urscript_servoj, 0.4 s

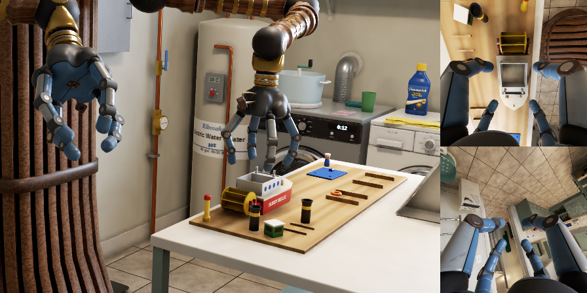R joints 97 92 -101 142 34 -75 63, 566 -543 278, 63 -39 -67, 74 3 68, 56, tips 0 -38 179, 38 0 179, 0 38 179, -38 0 179. L joints 40 88 -104 120 81 -76 124, 559 87 131, 1 -5 -100, -73 -68 2, 118, tips 0 68 179, 69 -1 178, 0 -69 179, -69 0 179. Torso joints 407. Base. Camera 1259 -1305 498, -49 84 -22, 86 52 6
servoj([1.6942, 1.6046, -1.7541, 2.4731, 0.5948, -1.3065, 1.0941]) # right
rq_move(181) # right
set_thumb([0.000, -0.038, 0.179]) # right
set_index([0.038, 0.000, 0.179]) # right
set_middle([0.000, 0.038, 0.179]) # right
set_ring([-0.038, 0.000, 0.179]) # right
servoj([0.6928, 1.5355, -1.8114, 2.0921, 1.4117, -1.3311, 2.1727]) # left
rq_move(102) # left
set_thumb([0.000, 0.068, 0.179]) # left
set_index([0.069, -0.001, 0.178]) # left
set_middle([0.000, -0.069, 0.179]) # left
set_ring([-0.069, 0.000, 0.179]) # left
set_torso([0.407])
set_base([0.000, 0.000, 0.0000])

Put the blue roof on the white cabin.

rq_move(182) # right
set_ring([-0.037, 0.000, 0.179]) # right
rq_move(22) # left
set_thumb([0.000, 0.102, 0.181]) # left
set_index([0.130, 0.000, 0.169]) # left
set_middle([0.000, -0.106, 0.180]) # left
set_ring([-0.130, 0.000, 0.169]) # left
set_base([0.000, 0.000, 0.0003])
